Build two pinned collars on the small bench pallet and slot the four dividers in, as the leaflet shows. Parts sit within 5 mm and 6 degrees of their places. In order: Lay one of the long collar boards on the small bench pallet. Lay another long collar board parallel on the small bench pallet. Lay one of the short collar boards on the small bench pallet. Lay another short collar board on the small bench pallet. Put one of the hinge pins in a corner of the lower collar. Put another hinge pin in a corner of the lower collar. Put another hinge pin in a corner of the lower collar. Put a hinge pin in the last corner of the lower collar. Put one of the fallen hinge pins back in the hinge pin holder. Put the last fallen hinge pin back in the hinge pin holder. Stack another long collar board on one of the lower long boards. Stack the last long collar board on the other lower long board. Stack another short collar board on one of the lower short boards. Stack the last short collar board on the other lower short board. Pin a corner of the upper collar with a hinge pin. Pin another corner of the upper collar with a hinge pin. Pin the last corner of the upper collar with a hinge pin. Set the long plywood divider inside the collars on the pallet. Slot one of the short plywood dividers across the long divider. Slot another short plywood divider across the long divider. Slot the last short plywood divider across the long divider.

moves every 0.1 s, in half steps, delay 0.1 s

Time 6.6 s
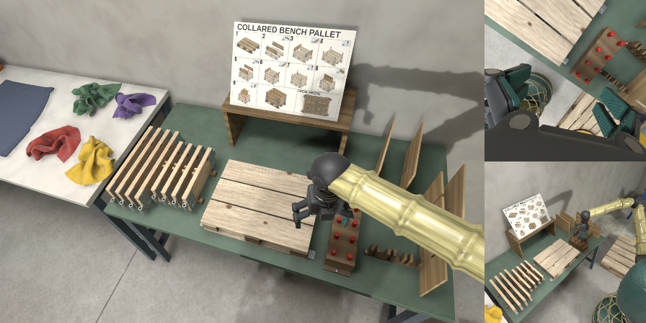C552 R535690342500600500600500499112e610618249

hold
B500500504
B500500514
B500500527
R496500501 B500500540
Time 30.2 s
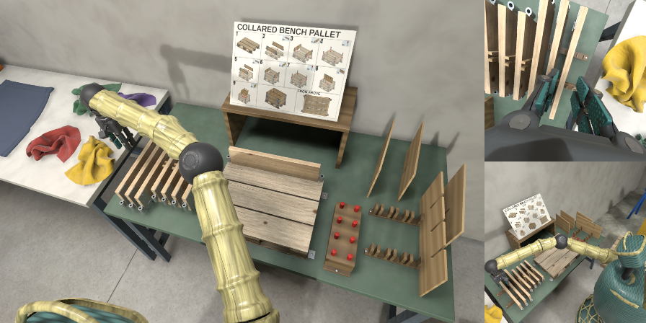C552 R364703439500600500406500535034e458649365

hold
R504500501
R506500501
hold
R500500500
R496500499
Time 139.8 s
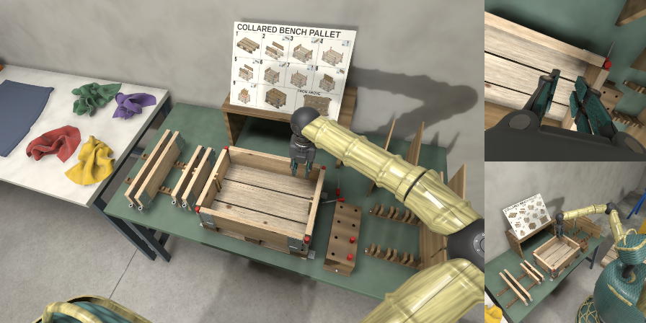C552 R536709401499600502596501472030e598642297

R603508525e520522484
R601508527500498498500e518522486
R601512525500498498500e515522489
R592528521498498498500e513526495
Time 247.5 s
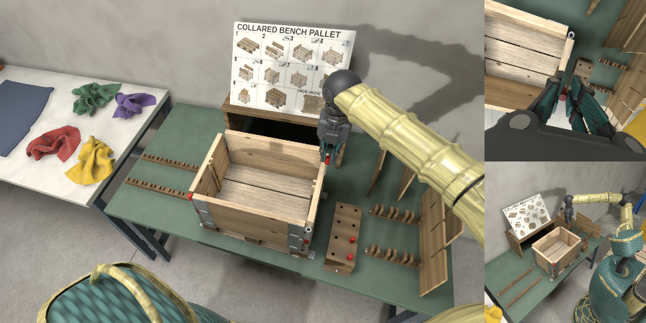C552 R541669387500600500594500466014e589608277

R414500565e444486578
R412500564e442488575
R412500564e440490575
R414500565e436494574
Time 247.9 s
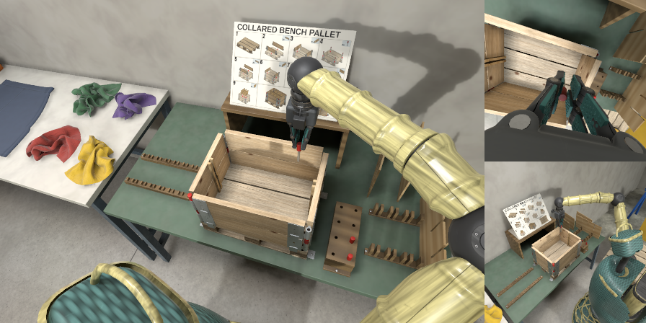C552 R522669401500600500594500466014e575605294

R414500563e435498571
R412502562e433502571
R412500564e429504570
R412500564e427506570
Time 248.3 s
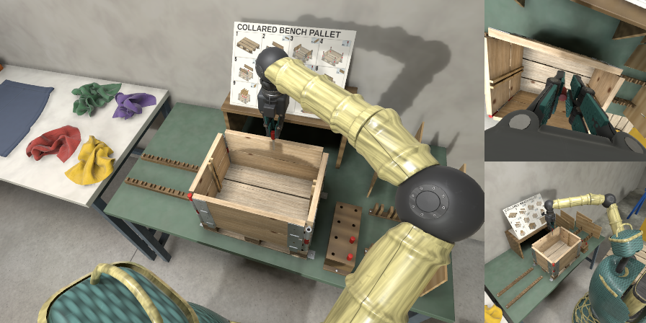C552 R501669417500600500594500466014e560605309

R412500564e423510567
R414498565e422514566
R414500565e420518564
R416500563e419520562
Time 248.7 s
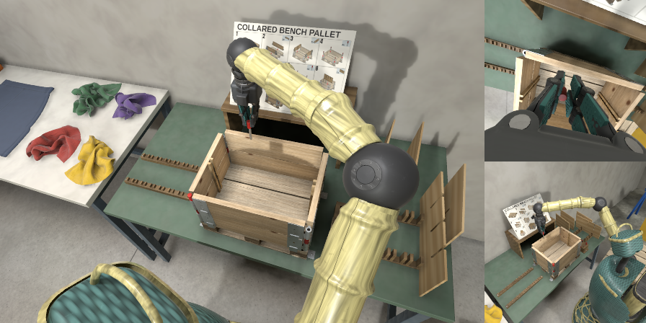C552 R483669430500600499594500466014e543608324

R424502555e425522553
R435504545e435522545
R454504533e454518533
R470508522
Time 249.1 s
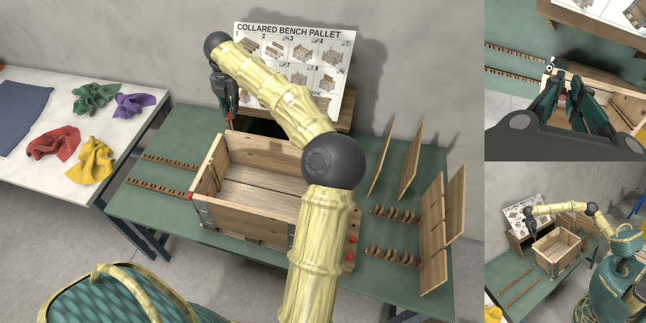C552 R471670439500600500594500466014e529613333

R485508511
R495504505
hold
R500502500
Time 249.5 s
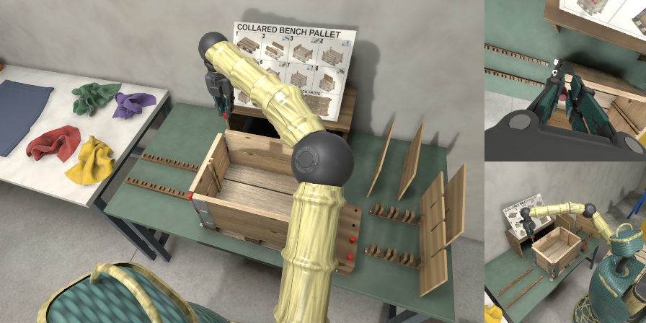C552 R469671440500600500594500466014e527614335

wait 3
R500498498
R498498500
R489500504
R476504507
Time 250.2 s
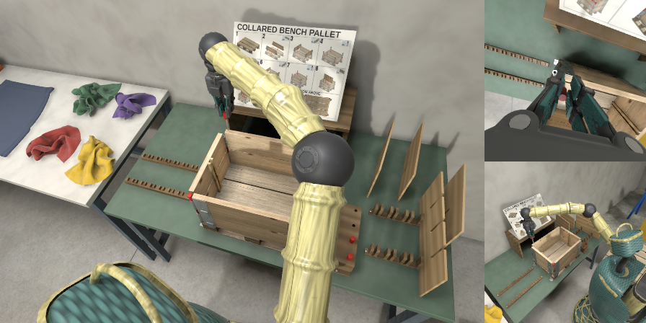C552 R469671440500600500594501466014e526614335

R468514507
R470522508
R483530504502500500500
R494536501
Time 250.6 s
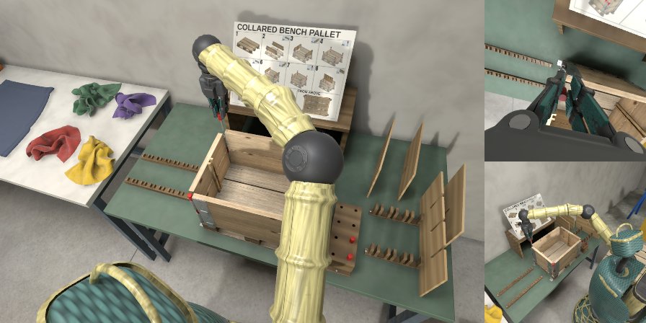C552 R462674442500600500594500466014e522616337

R498534500e509512506
R498528500e508512508
R498522500e505508505
R500518500e503506503
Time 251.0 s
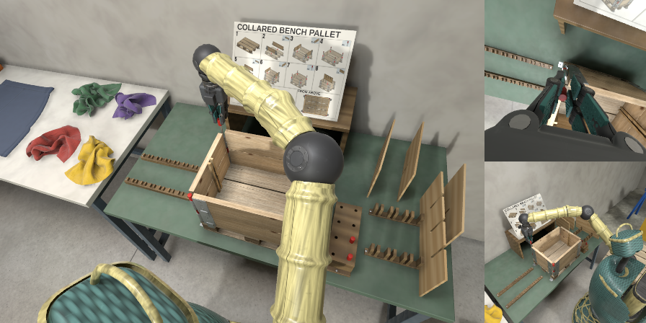C552 R462682442500600501594501466014e524618338

R500518500e503506503
R502518500e503506505
R502520500e503506505
R502520500e503508505
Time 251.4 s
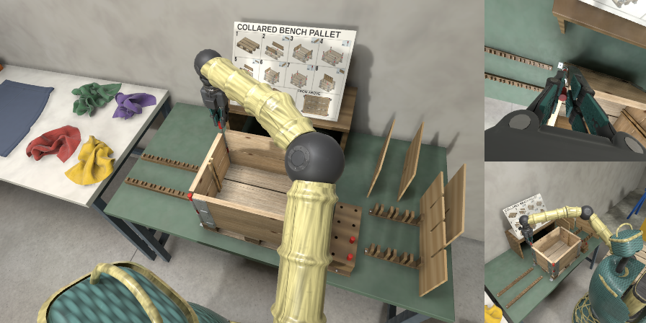C552 R462686442499600501594501466014e525619339

R502520500e503506505
R502522500e503506503
R500516500e503504503
R500510498
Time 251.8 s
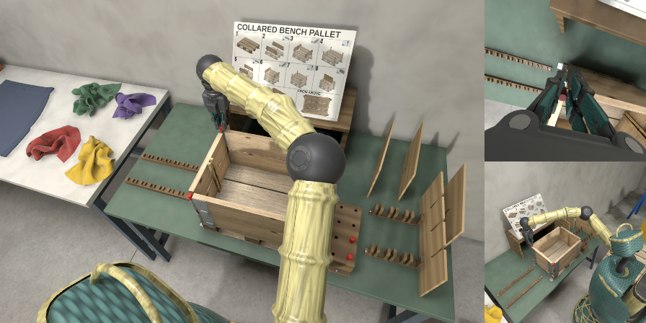C552 R462690442499600501594501466014e525620340

R500504498
hold
R498500502
hold
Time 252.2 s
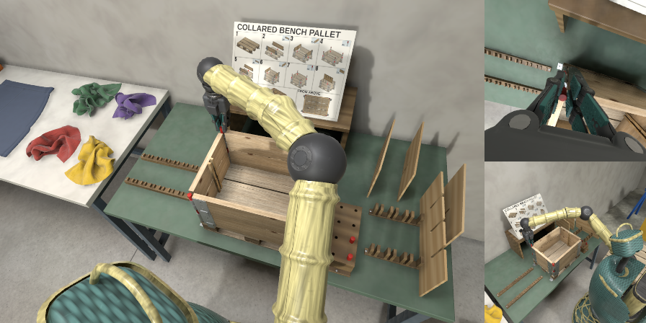C552 R462691442499600501594501466014e525621340

hold
R500500500500500500511
hold
hold
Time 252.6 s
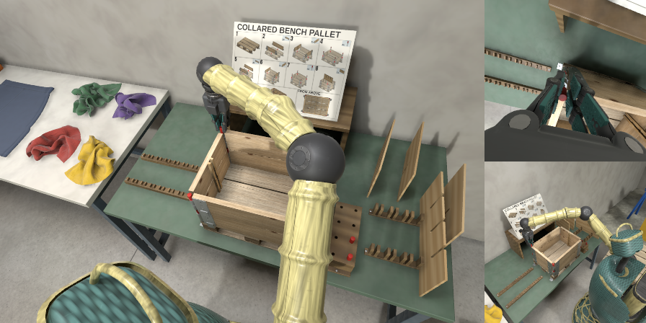C552 R462691442500600500594500466025e525621340

hold
hold
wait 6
R500486498
R498476500
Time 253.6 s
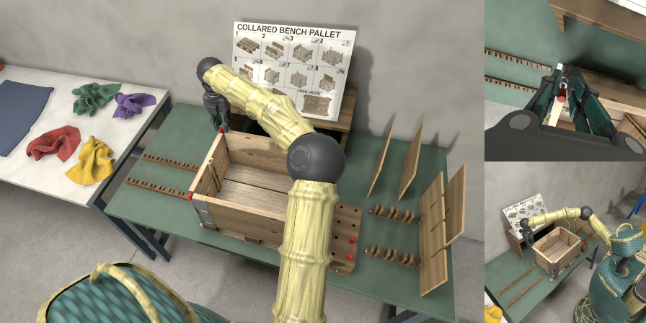C552 R462691442500600500594501466025e525620340

R491474502
R485482505
R479494510
R479504510
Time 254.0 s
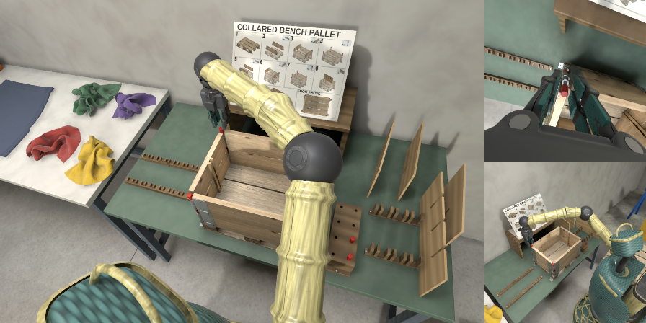C552 R460686443500600501594501466025e522619340

R487514505
R498518502
R500520500e503510507
R498520500e503510507
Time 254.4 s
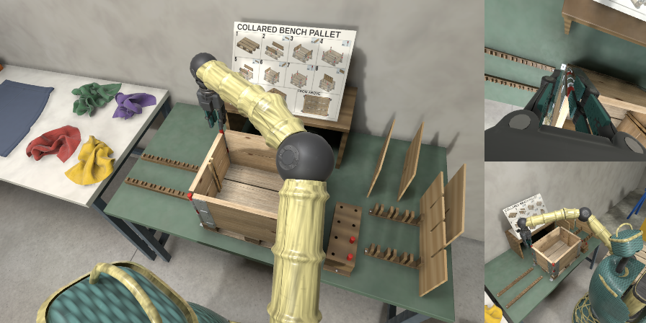C552 R458689444500600500594500466025e521621342

R498518500e503508505
R500512500500500498500e503506503
R502496498e502500500
R507482495e503492495
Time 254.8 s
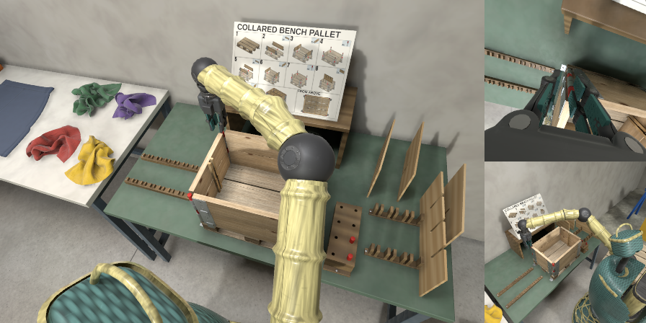C552 R458692444500600501594500466025e521622342

R516478493
R523484491
R518492492
R511498496
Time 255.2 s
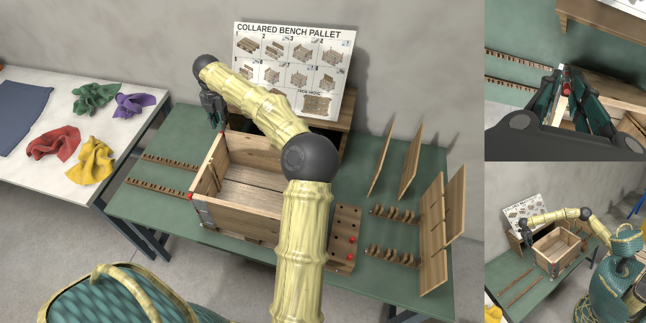C552 R461689443500600501594500466025e524620340

hold
R500500500
hold
R502498498
hold
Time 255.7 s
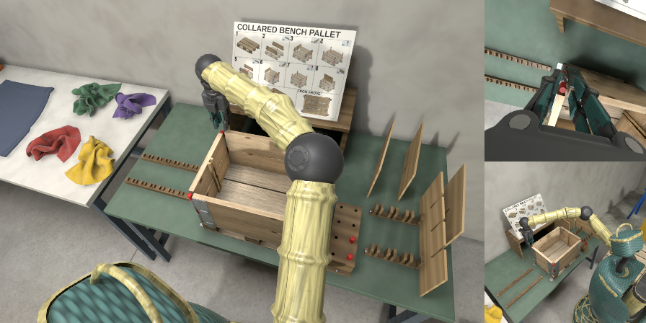C552 R462689442500600501594500466025e524620340

hold
R496488499
R498474500
R503452497
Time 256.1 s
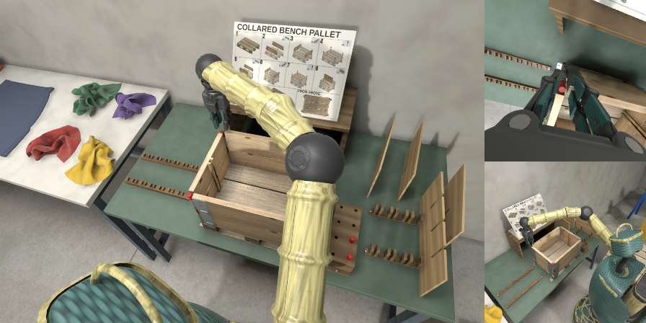C552 R462686442500600501594500466025e524619339

R510438492500500500507e503480486
R526448475e526476475
R544472459e551472464
R564492443e573470451
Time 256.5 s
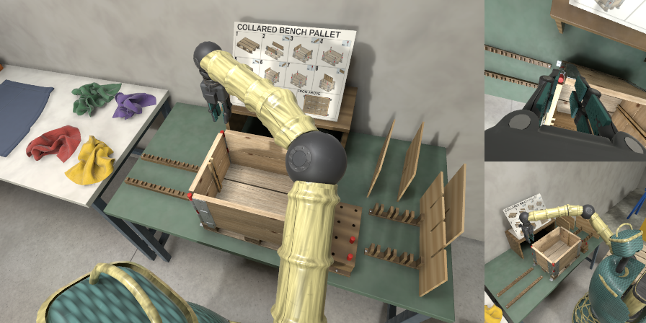C552 R466677439501600501594500466032e529613334

R577502433e585470443
R582510428e590476438
R582510428e586478437
R580512428498500502500e582484436
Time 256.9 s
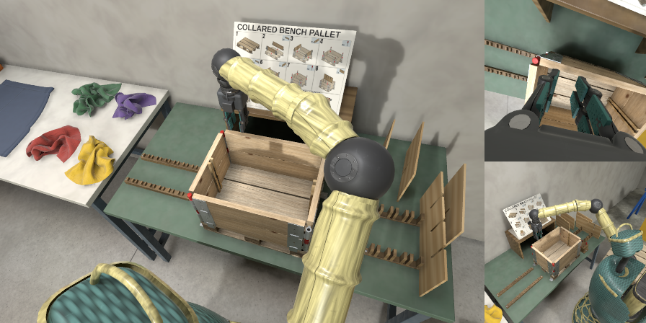C552 R483677425500600501594500466032e548608321

R580512428e578488434
R582512426e579492432
R582510426e575494429
R582510428e572496428
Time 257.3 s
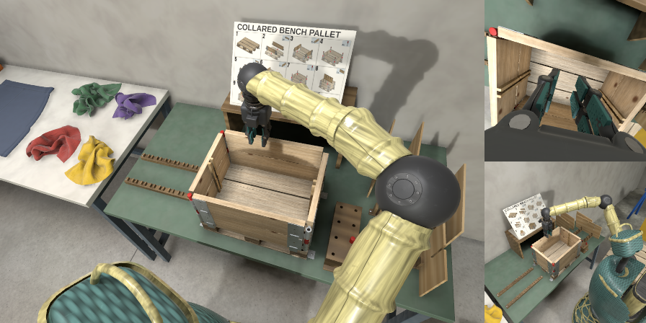C552 R500680409500600501594501466032e565605305

R580512428e570502427
R580510428e568506425
R580510428e564508424
R580510428e562512424
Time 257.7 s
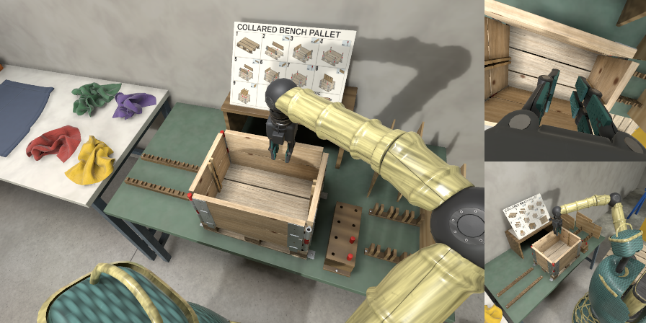C552 R518683393500600501594501466032e580606289

R579510430e561514421
R579512430e557518419
R582512428e555522418
R579512430e553528418
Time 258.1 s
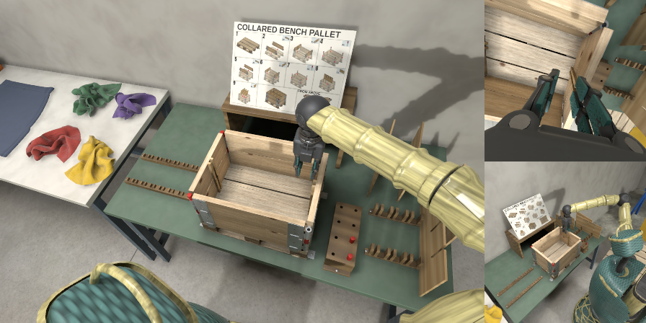C552 R535685378499600501594501466032e593610271

R577518431e551532419
R574536435e548538425
R567554439e545544436
R554574451e542546452
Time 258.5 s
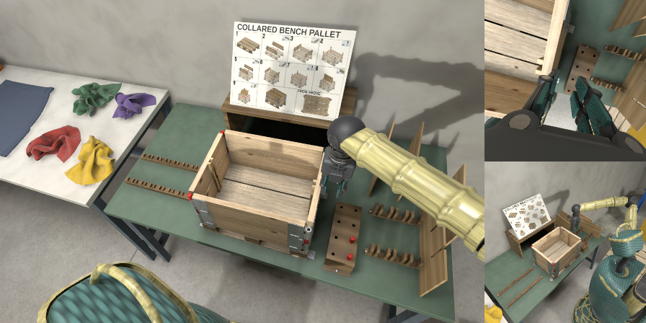C552 R551691364499600501594501466032e604619254

R546586459e537546465
R541592462e533548471
R539590464e529548472
R534580469e526544475
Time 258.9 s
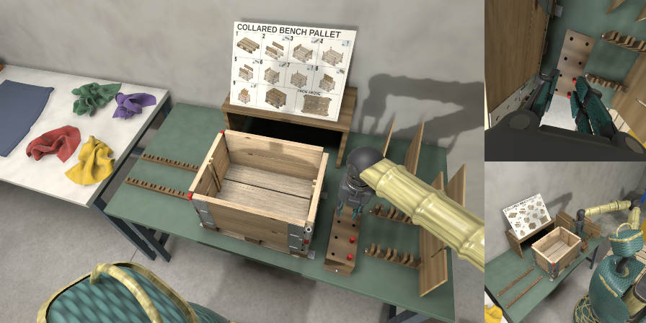C552 R563713354500600500594500466032e612629247

R528568476
R518552484
R508534490
R503518495
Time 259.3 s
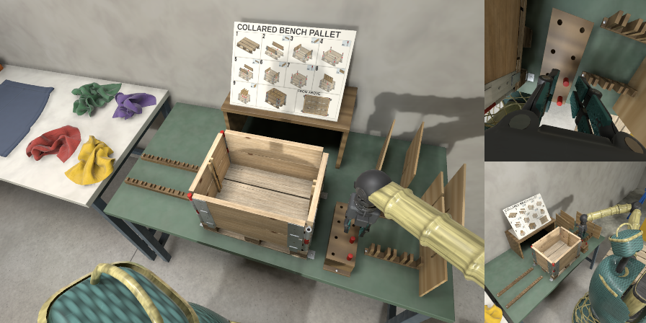C552 R567724350500600500594500466032e615635244

R500510498
hold
hold
hold
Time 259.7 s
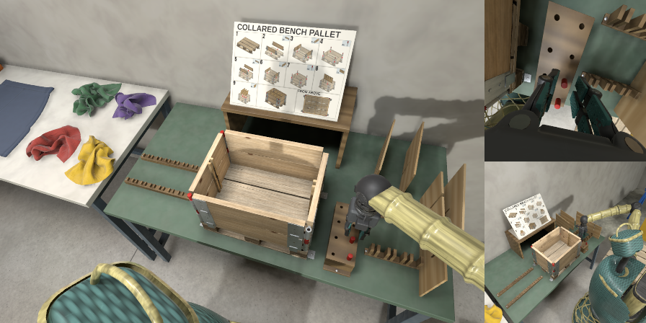C552 R568726349500600500594500466032e616635244

R500510502500500500496
R502520502
R502534500e506516510
R502540500e508518512
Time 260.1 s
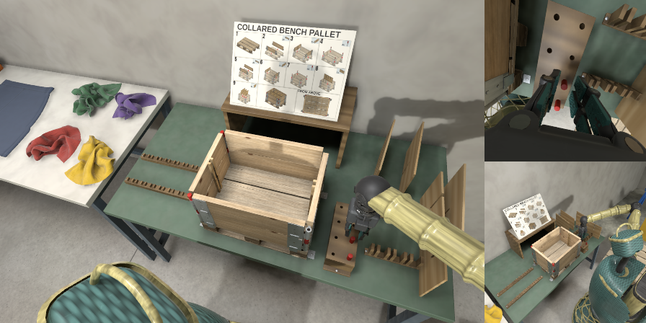C552 R568729350500600500594500466028e616637245

R502538500e506514512
R500528500
R498518500
R500508500
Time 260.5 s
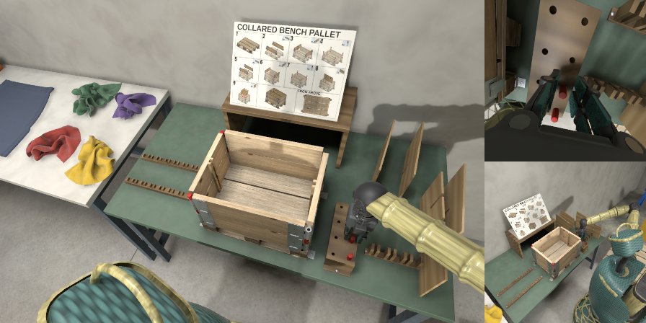C552 R568736350500600500594500466028e617639247

hold
hold
R498500502500500500482
hold
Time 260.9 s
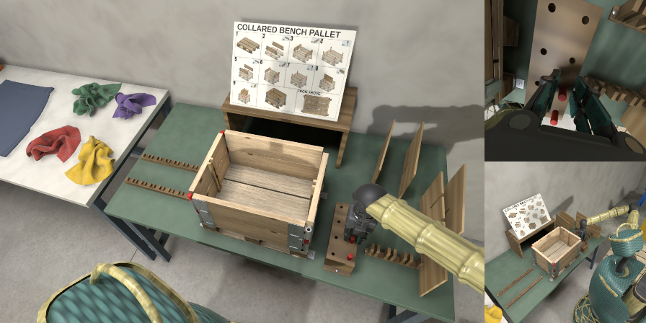C552 R568737350500600500594500466028e617639248

hold
hold
hold
hold
R500486500
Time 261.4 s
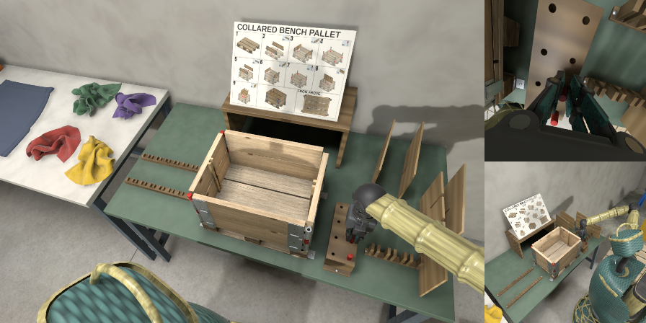C552 R568737350500600500594500466014e617639248

R500470500
R498444500e494486482
R498422502e492480480
R497404505e487472483
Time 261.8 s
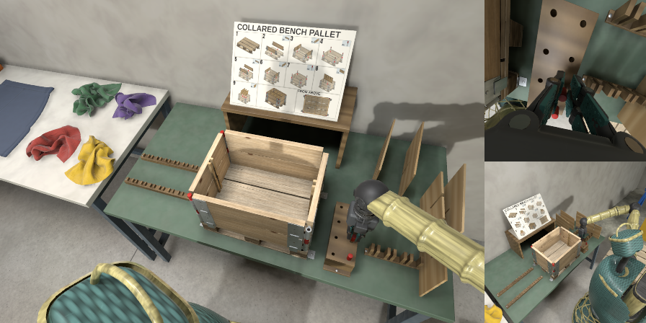C552 R568726350500600500594500466014e616636244

R495396515e483464492
R488402534e476458517
R482410553e470452542
R477418567e465452556
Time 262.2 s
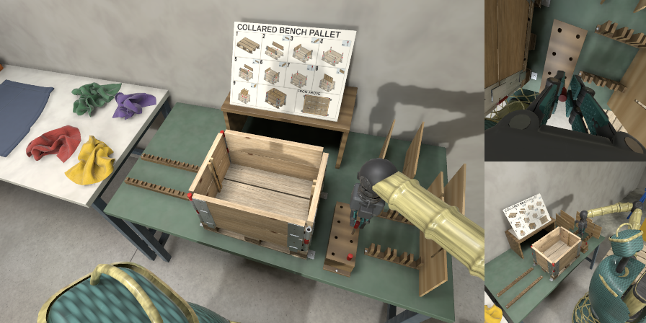C552 R567707355500600500594500466014e611627247

R476422570e464454560
R476422570e462458559
R476422572e460460559
R473422574e458462560
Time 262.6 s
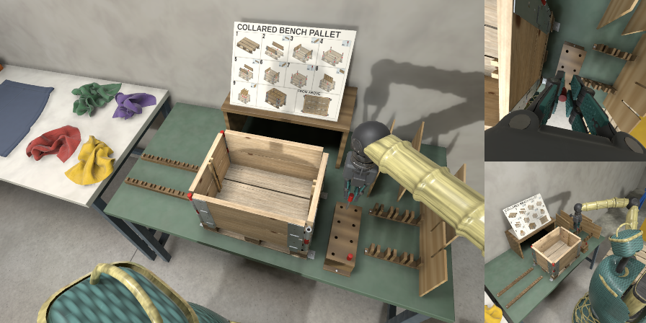C552 R562690370500600500594500466014e603618260

R473422574e457464562
R475426576e455468566
R473438582e451476571
R469458591e449484581
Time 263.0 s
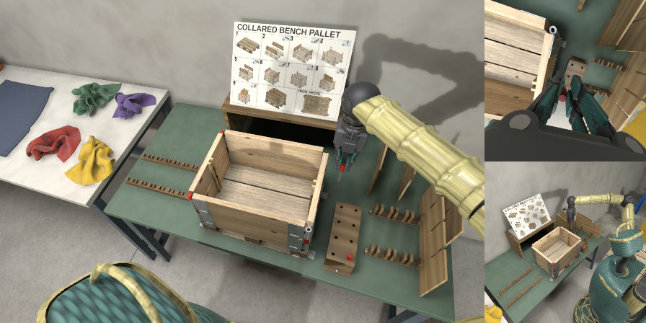C552 R556674386500600500594500466014e593611274

R466478597e449492589
R467492591e454500584
R472500578e459504571
R481506557e472506551
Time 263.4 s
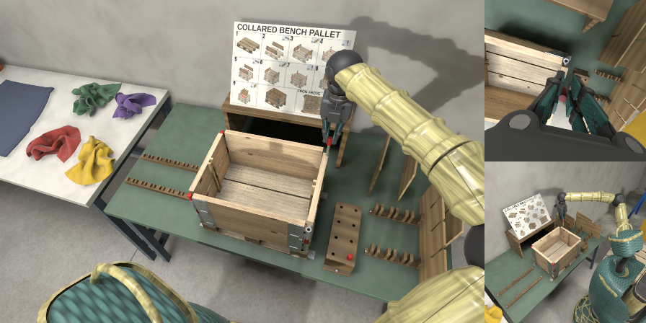C552 R549669406500600499594500466014e582611292

R488510536
R496510518
R499508506
hold
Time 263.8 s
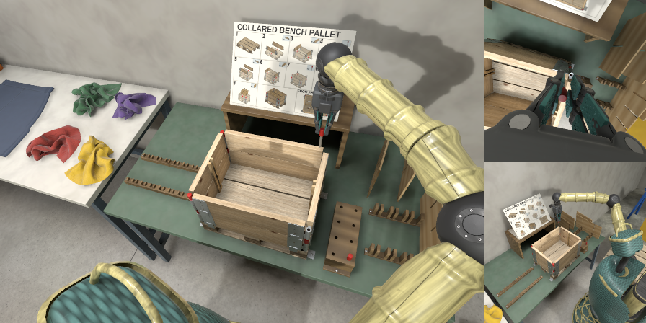C552 R547671413500600500594500466014e580611297

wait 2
R500500500
R500500498
R502500498
hold
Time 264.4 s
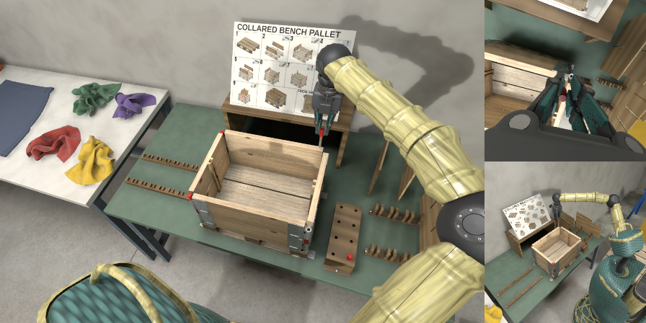C552 R547671412500600500594500466014e580612297

hold
hold
R511500496
R522504493
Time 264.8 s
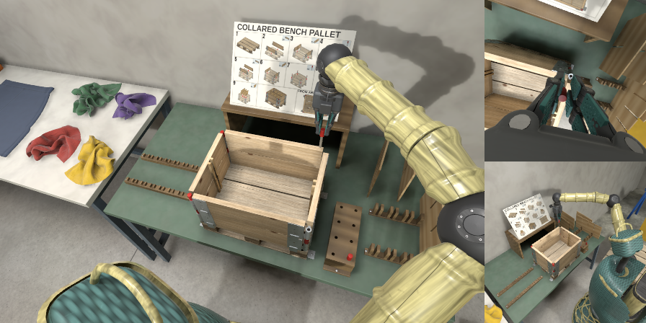C552 R547671412500600500594500466014e580612296

R526514494
R524526495500500502500
R513536497e519518498
R505538497e514518501
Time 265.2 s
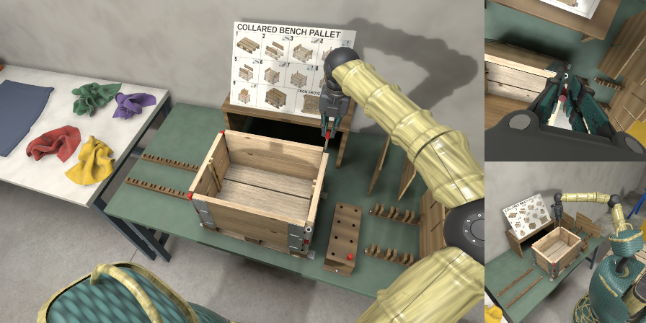C552 R553675411499600500594501466014e584614295

R500530500e508512502
R498522500e503508503
R500520498e504504501
R500522498e506506501
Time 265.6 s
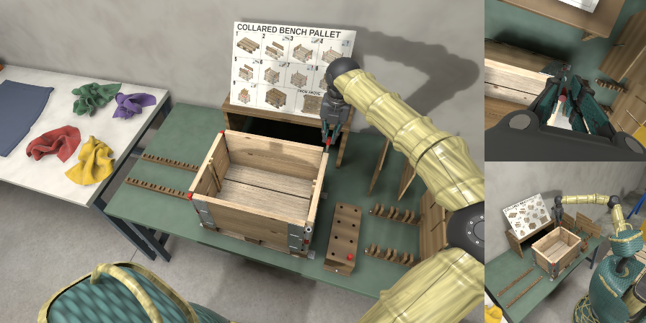C552 R553682411499600500594501466014e585616295

R500526500e507510504
R498530502
R500530502
R500524500
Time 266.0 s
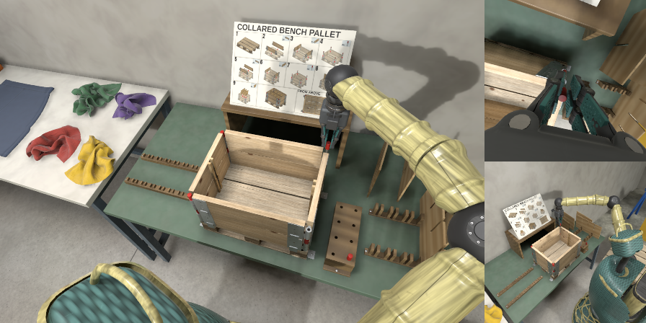C552 R553688411499600500594501466014e586618296

R498516500
R498510498
hold
R500500500
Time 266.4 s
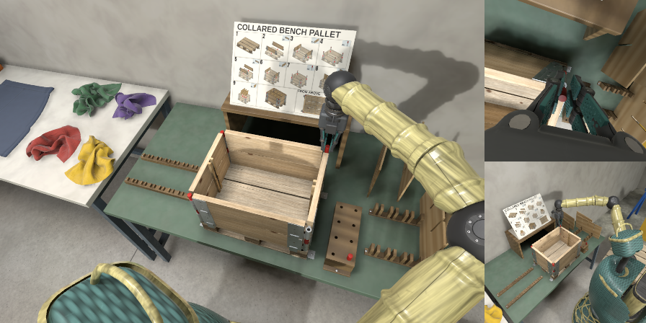C552 R553691411499600500594501466014e587619296

hold
hold
R500500500500500500511
hold
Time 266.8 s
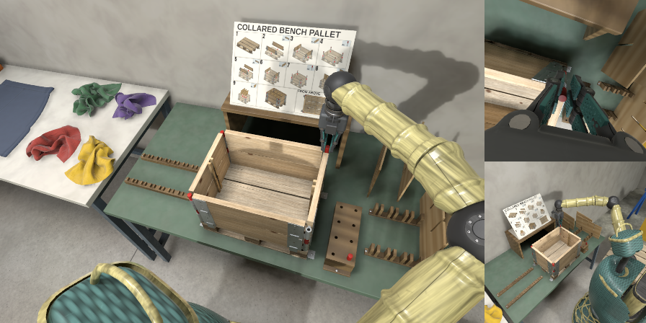C552 R553691411499600500594501466015e587619297

hold
hold
hold
hold
R498486500
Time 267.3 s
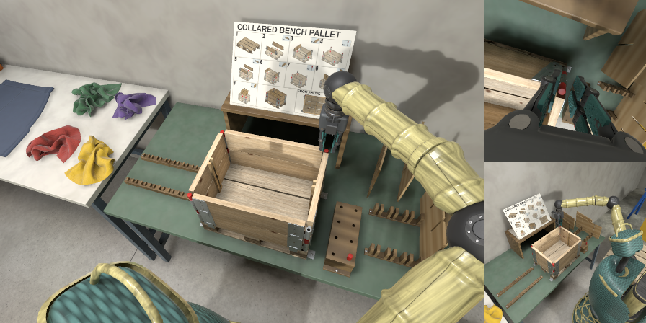C552 R553691411499600500594501466025e587619296

R498472500
R499452496e496488491
R501442488500500498507e498484483
R505456468e507484467
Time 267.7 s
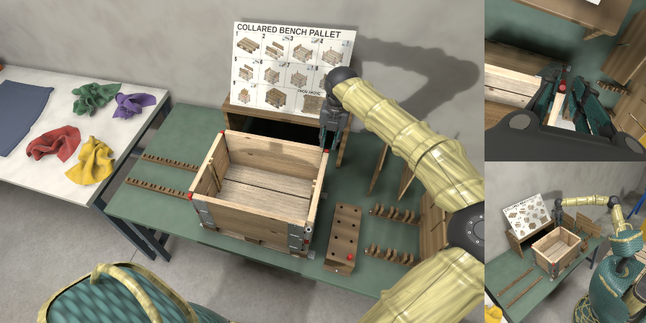C552 R553684410499600500594501466025e586616294

R506480444e520486449
R508506420e534492430
R511522404e543500417
R513532396e546506414
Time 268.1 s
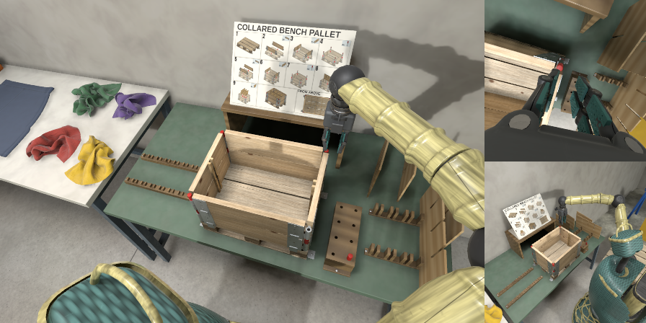C552 R555682394500600501594501466032e593614280

R513536398e544512415
R512546402498500500500e543518419
R511556404e541524425
R510562410e539528429
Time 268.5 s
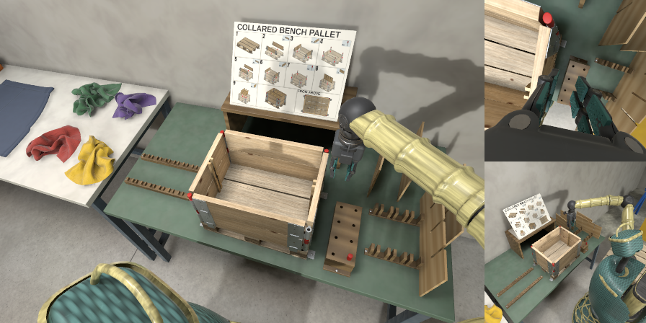C552 R558691375500600501594500466032e602618262

R510566412e538534433
R511568414e535538434
R510568418e533540436
R509570416e533546436
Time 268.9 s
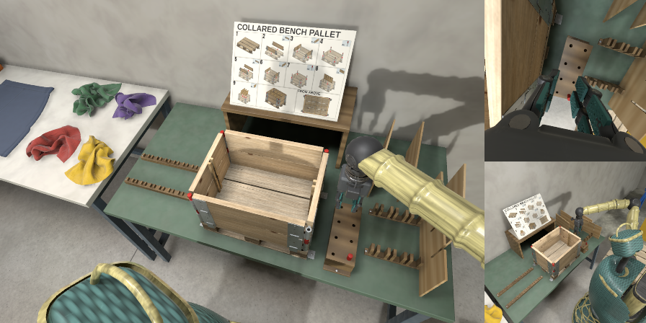C552 R560705357500600501594500466032e610626247

R508568420e531546437
R508562428e527544445
R505554440e521540453
R503542458e515530469
